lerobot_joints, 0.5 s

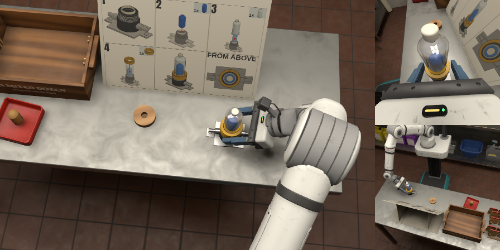R joints 24 56 99 -119 -62 29, 592 -49 55, 15 78 -61, 98 -19 0, 68. Torso joints 606. Camera 139 58 1192, 37 0 -93, 2 -100 0
{"j1.pos": 24.0, "j2.pos": 55.8, "j3.pos": 98.6, "j4.pos": -118.9, "j5.pos": -61.7, "j6.pos": 28.7, "grip.pos": 61, "t1.pos": 606.0}

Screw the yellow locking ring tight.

{"j1.pos": 24.2, "j2.pos": 52.3, "j3.pos": 109.3, "j4.pos": -99.6, "j5.pos": -53.1, "j6.pos": 23.5, "grip.pos": 48, "t1.pos": 606.0}
